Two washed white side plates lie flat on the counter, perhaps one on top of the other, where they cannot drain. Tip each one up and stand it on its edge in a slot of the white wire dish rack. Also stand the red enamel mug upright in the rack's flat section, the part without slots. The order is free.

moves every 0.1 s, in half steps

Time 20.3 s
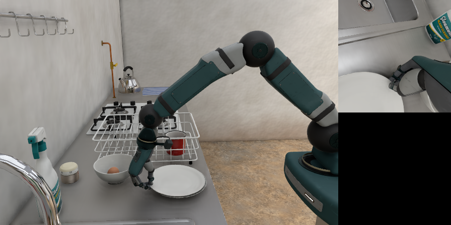C518 R487622442537589527418545466000t515550622i523559625m507560624e565514437

R487494495500498500500
R487496495
R487496493500498502500
R489498496i498484493
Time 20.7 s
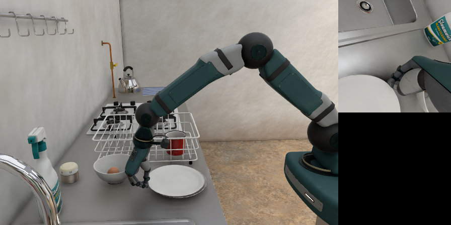C518 R485621441536589528418545465000t516554620i523555624m507556623e563515437

R492502498t504522487i498488495
R496502499
Rt499489505i500500502m499499503
Rm499499502
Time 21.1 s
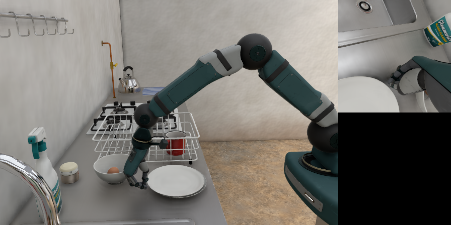C518 R484621441536589528418545465000t516552621i524557625m507556625e563516437

Ri500497501m500498502
Rt500482502i500504500m500506500
Rt499480501i500509499m500510500
hold
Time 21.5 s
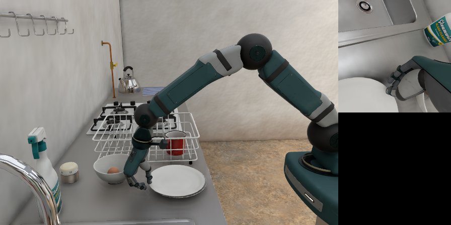C518 R484621441536589528418545465012t515534624i524561625m506562625e563516437

Rt500491500m500506500
hold
hold
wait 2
R508504502
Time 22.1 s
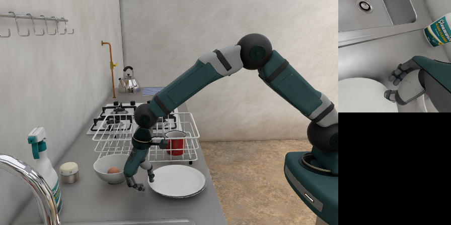C518 R484621441536589528418545465022t515528624i524565625m506566625e563516437

R516506503500502500500
R520506504
R520506504
R517504506
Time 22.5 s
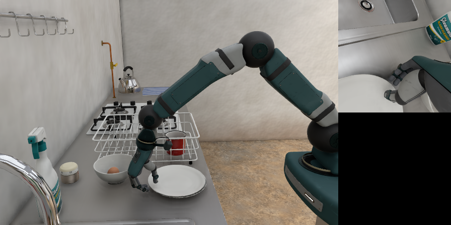C518 R488623441537589527417545465022t515528624i524565625m506566625e564514437

R515502505
R511500504
R507500504
hold
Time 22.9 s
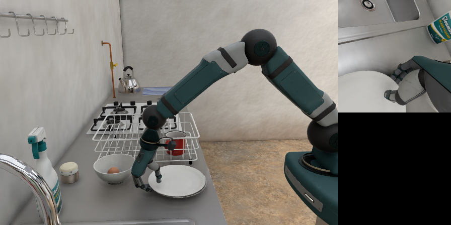C518 R490623442537589528417545465023t515528624i524566625m506566625e566513437

Rm500499500
Ri500499500
hold
Rt500505500i500495500m500494499
Rm500494500
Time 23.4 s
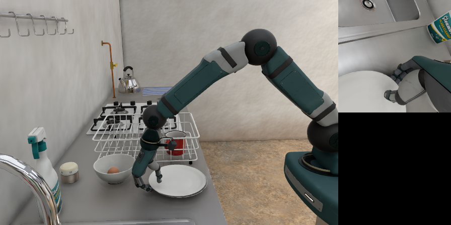C518 R490623442537589528418545465021t515529624i524565625m506565626e566513437

Ri499500500m500499500
Rt500504500m500501500
Rt500504500i500502500
Rt500504500
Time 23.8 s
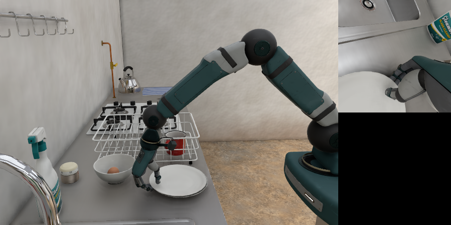C518 R490623442537589527418545465015t515534624i523565625m507564626e566513437

Rt500504500
Rt500504500
Rt500504500
Rt500504500
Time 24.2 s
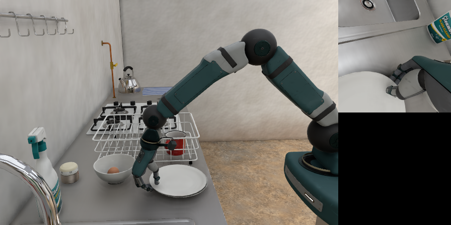C518 R490623442537589527418545465010t516539624i524565625m507564626e566513437

Rt500504500
Rt500504499i499497500m500496499
Rt501514495i499491498m499490497
Rt499501500i500495500m500494500
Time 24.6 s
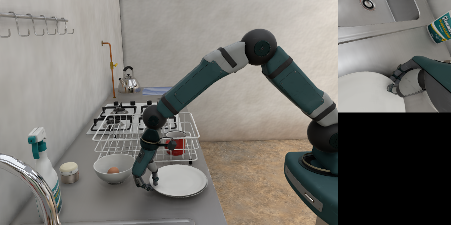C518 R490623442537589528417545465002t516545623i524562625m506562625e566513437

Rt500502499i500498499m500498499
Rt502514494i499493497m500493496
Rt504527485i498487494m499487492
Rt504530483i497485494m499485492
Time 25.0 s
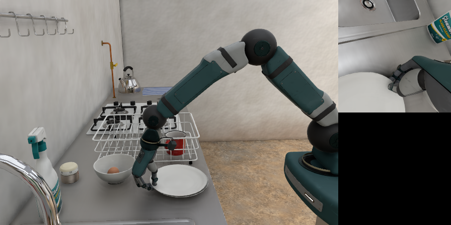C518 R490623442537589527418545465000t516548622i524559624m506560625e566513437

Rt504528484m499485492
R496498499t504526485
R493494496
R489494496
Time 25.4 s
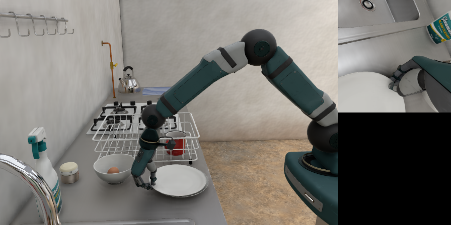C518 R489622442537589527418545465000t515549622i523559624m507560625e566513437

R487494495
R485496493500498500500
R485498493
R489500496
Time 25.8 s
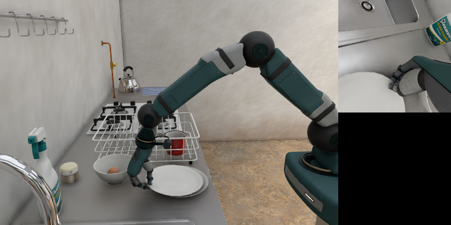C518 R487621441537589528418545465000t515549622i523559624m507560624e564514437

R490502498
hold
hold
hold
hold
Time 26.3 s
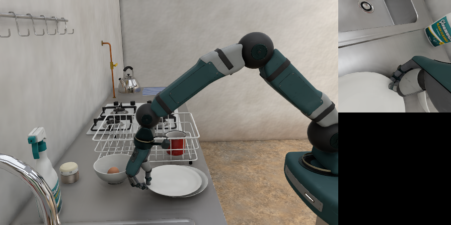C518 R486621441537589528418545465000t515549622i523559624m507560624e564515437

Rt502514494i499493498m499492497
Rt501500500i500499500m500499500
Rt500498500i500502500m500502500
R500502500t500496500i500504500m500504500
Rt500487500i500509500m500509500
Rt500483500m500506500
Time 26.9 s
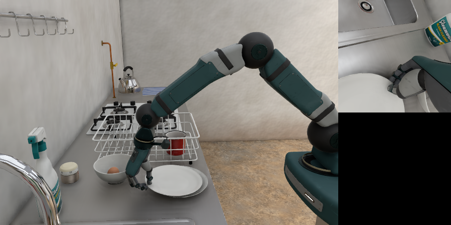C518 R485621440537589528418545465006t515542623i523563625m507564625e564515436

Rt500482501i501503501m500501501
Rt500491501i501498500m500498500
R500502500t500498501i501497500
R500506500i500498500
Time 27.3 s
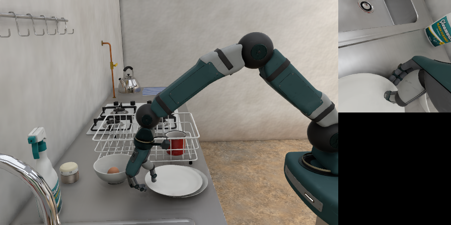C518 R486622440537589528418545465024t515527624i524566625m507566625e563515437

R500508500
R500510500
R500510500
hold
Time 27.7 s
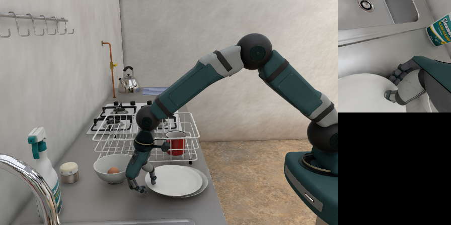C518 R485624440537589528418545465022t515528624i524565625m507565625e563516437

R504504501
R509502504
R513500507
R515498507500502500500
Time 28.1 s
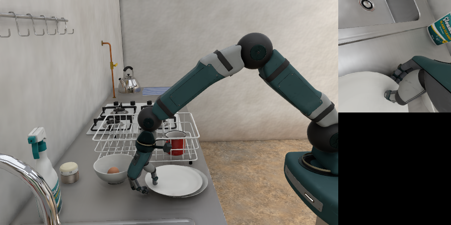C518 R487624441537589528418545465022t515528624i524565625m507565625e563515437

R513500505
R509500504
R505500503
hold
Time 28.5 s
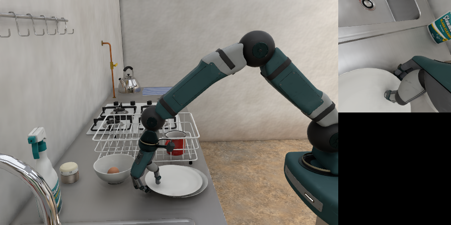C518 R489624442537589527418545465022t515528624i524565625m507565625e565514437

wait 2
Rt500504500i500496500m500496500
hold
Rt500504500i500496500m500496500
Rt500504500i500496500m500496500
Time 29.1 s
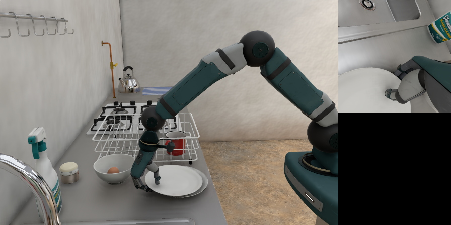C518 R489624442537589527418545465015t515532624i524561625m507562625e565514437

Rt500504500i500496500m500496500
Rt500504500i500495500m500495500
Rt500504500i500495500m499500500
Rt500504500i501500500m500501500
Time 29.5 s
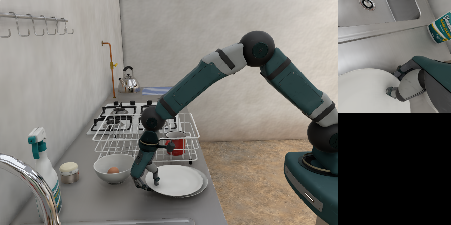C518 R489624442537589527418545465007t515536624i524557626m507558626e565514437

Rt500504500i500501500
R502498500t500505499i499495499m500497499
Rt502517493i497488496m499490496
Rt503528486i496481492m499484492
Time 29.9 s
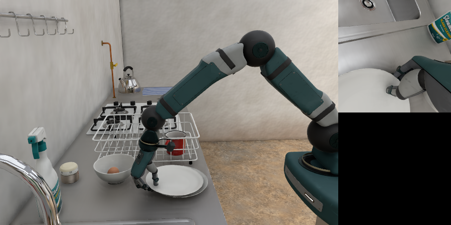C518 R489624442537589527418545465004t515539624i524557626m506559625e565514437

R500494500t504531483i496480491m499483491
R502482500i496480491
R504464501500502502500m497483491
R508448502i493482492
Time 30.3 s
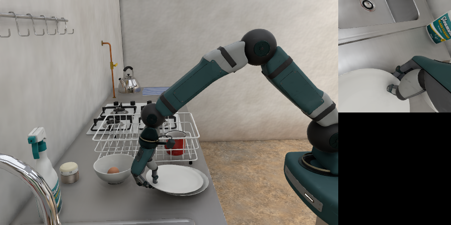C518 R490620443537589527418545466000t516542623i525555625m510557625e567512437

R512432502
R513420505
R513408505502500502500
R511402504501498506500
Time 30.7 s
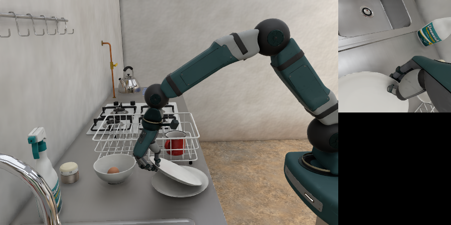C518 R492604443536589527417544466000t515541623i525553625m509555624e575505437

R509396506502496509500t505530484i495485493m496487493
R505394507504494511500
R500392508503492513500
R498392510505492515500t507532483m497488494
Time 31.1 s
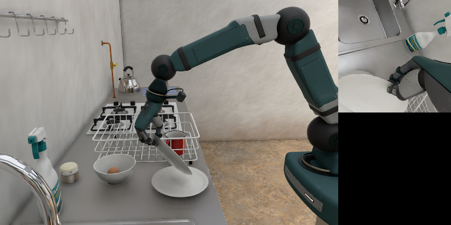C518 R493582445527591530415537463000t514540623i524552624m508554623e587499437

R497394516505494515500
R493396523505494515500
R487400530505496513500m500490495
R484404537505498513500
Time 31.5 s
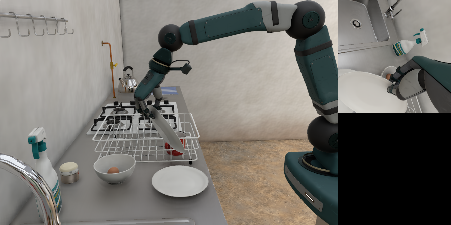C518 R491560449515593534412528461000t515540623i524552625m505553623e595495437

R479414549507500516500
R473422562507500516500
R466434573509502514500
R462452582509504514500
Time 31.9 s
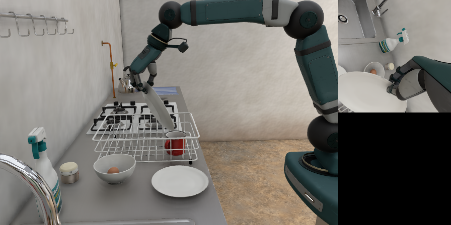C518 R484544460504592539409520463000t515540623i524552624m507553623e594496439

R459468589509506514500
R458482593509506514500
R455496595511506515500
R455508595511506515500
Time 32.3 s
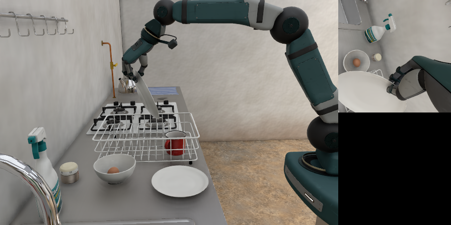C518 R474540479497589545406513468000t515540623i524552624m507553623e587499444

R457516595513504515500
R457522595513504515500
R456526593513504515500
R456528593514504513500
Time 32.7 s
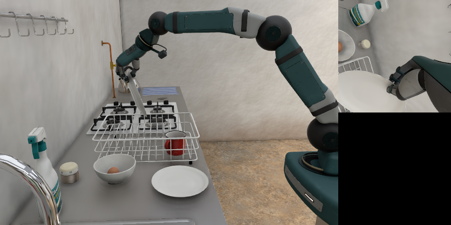C518 R464544498490585552404505472000t515540623i524552624m507553623e579505451

R456530591514502513500
R456532591514504511500
R457532585510504508500
R463528578507504506500
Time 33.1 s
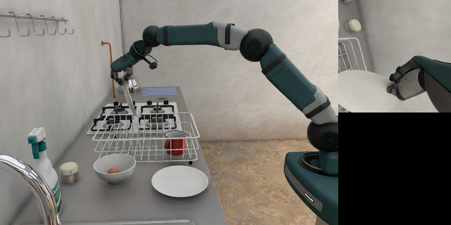C518 R455550517486579559403501475000t515540623i524552624m507553623e570514459

R471522561505504505500
R481514541
R491506523
R498500510502500500500
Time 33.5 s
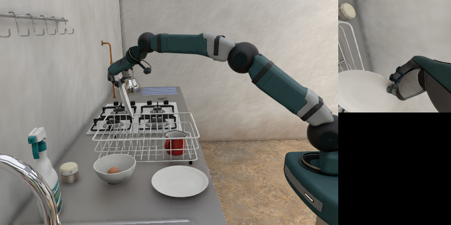C518 R450554526485578561403499478000t515540623i524552624m507553623e563523464

hold
hold
hold
hold
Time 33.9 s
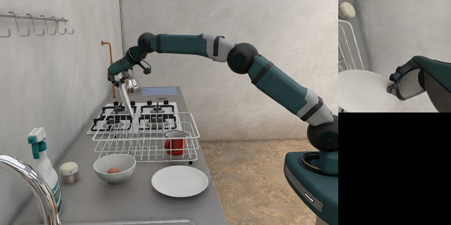C518 R449554526485578561403499478000t515540623i524552624m507554623e563523464

hold
hold
hold
R510506500495506503500
R517516497489512506500
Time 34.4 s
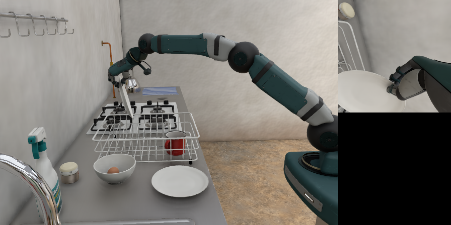C518 R450556526486579559402497481000t515540623i524552625m507554623e564522464

R521524496486516509500t506533482i496486493m498491496
R519532496486516507500
R515536499489512506500
R510534500
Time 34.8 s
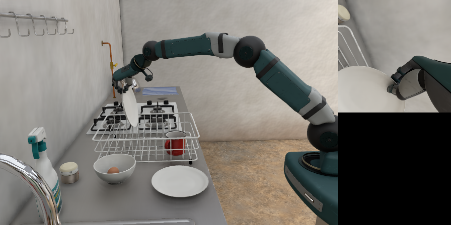C518 R454563525487584553401491490000t515541623i522554625m505553624e568518463

R510532500500502502500i498483492
R512528501502502502500
R518526502503502507500
R524524501504504511500
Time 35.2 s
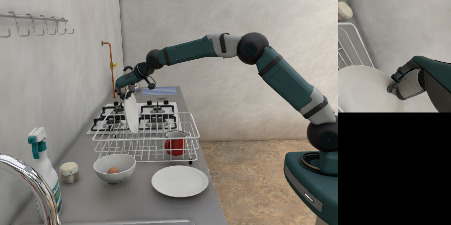C518 R456570525484583554401487492000t515541623i521554625m505553624e570515462

R529526498503504513500
R529528498503504513500
R525532497503504513500t505531483
R521532498504504511500
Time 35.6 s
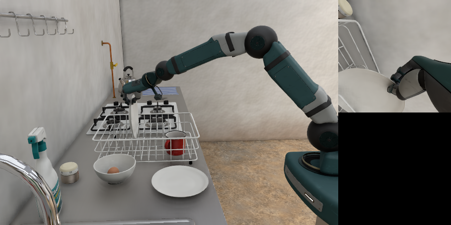C518 R461576524478580556403477494000t514541623i521553625m505554624e575510460

R516532499
R512528502502502502500
R508520502
R508510502
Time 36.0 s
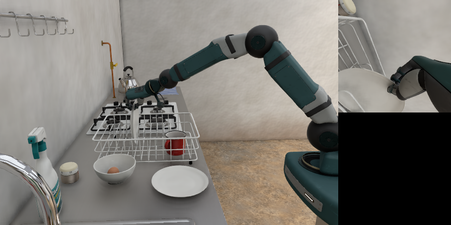C518 R463581524476579557403475495000t514541623i521553625m505554624e575510460

R505502503
hold
hold
R502502502500500500500t503517493i499491497m500495498
Rt501500500i500499500m500499500
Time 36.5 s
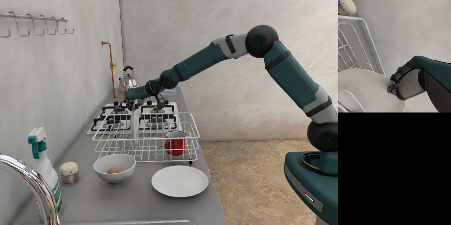C518 R463581524476579557404474495000t514541623i521554625m505554624e575510460

Rt500498500i500502500m500502500
Rt500497500i500504500m500504500
Rt500491499i500512500m500511500
Rt501489500i501512500m500511500
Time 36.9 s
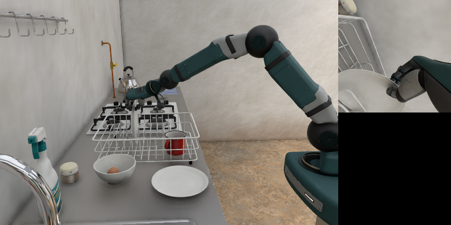C518 R464581524476579557403475495011t514534623i521561625m505561624e575510460

Rt501491501i502508501m501507501
Rt501496501i502502500
R500498500
R500496498
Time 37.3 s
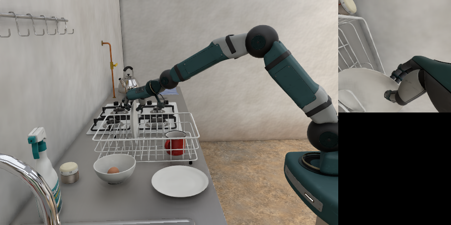C518 R464581524476579557403475495022t515528624i523565625m506566625e575510460

R500494498
hold
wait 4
R498500500
hold
